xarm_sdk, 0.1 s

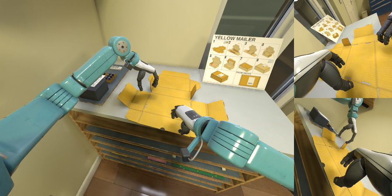R 448 -34 939, 28 12 -95, 83 47 30, 46, tips 15 16 124, 21 77 125, 4 78 125. L 599 126 982, -12 -8 -99, -67 74 2, 58, tips 15 -10 124, 21 -84 125, 4 -83 125. Base. Head 14 43. Camera 170 21 1315, 71 18 -68, 25 -97 0
right.set_servo_cartesian([448.3, -34.0, 939.3, 162.6, 2.0, 119.1])
right.set_gripper_position(407)
right.move_thumb(14.9, 16.4, 123.9)
right.move_index(21.1, 77.2, 125.3)
right.move_middle(4.3, 77.6, 125.3)
left.set_servo_cartesian([599.3, 125.8, 981.8, 178.7, -8.0, -137.5])
left.set_gripper_position(514)
left.move_thumb(14.7, -10.5, 124.2)
left.move_index(21.2, -83.7, 125.4)
left.move_middle(3.7, -83.3, 125.2)
base.move(0.0, 0.0, 0.0)
head.move(14.4, 42.9)

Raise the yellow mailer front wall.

right.set_servo_cartesian([440.5, -16.6, 915.5, 160.1, 4.3, 120.9])
right.set_gripper_position(417)
right.move_thumb(15.0, 16.1, 123.9)
right.move_index(20.8, 77.1, 125.2)
right.move_middle(4.3, 78.0, 125.2)
left.set_servo_cartesian([602.9, 106.3, 968.7, 179.7, -5.7, -145.6])
left.set_gripper_position(567)
left.move_thumb(14.7, -8.4, 124.2)
left.move_index(21.2, -84.7, 125.4)
left.move_middle(3.7, -85.3, 125.2)
base.move(0.0, -0.1, 0.0)
